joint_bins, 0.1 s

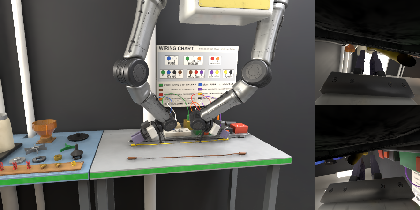R joints -13 -9 -41 54 -58 -103 -33, 134 -112 36, 8 -88 -47, 100 9 0, 18. L joints -13 22 -49 75 -31 -102 -31, 129 337 35, 0 88 -47, -100 0 0, 17. Torso joints 664. Base. Camera -770 379 368, 97 -16 -19, -16 -99 0

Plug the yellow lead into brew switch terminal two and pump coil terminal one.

131 128 126 123 132 129 131 48 129 127 128 125 128 130 129 45 129 128 128 128
